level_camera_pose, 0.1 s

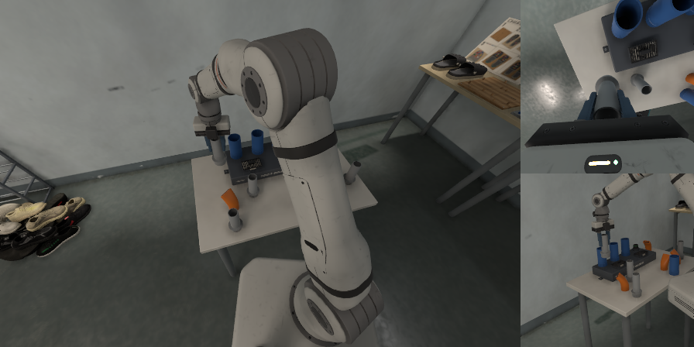R -156 509 519, -1 100 -1, 100 1 8, 36. Base. Camera 753, 0 79 62, 100 0 0
R461627380499600499600501508036 B500500500

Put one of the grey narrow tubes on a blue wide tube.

R466622396499600499599501516026
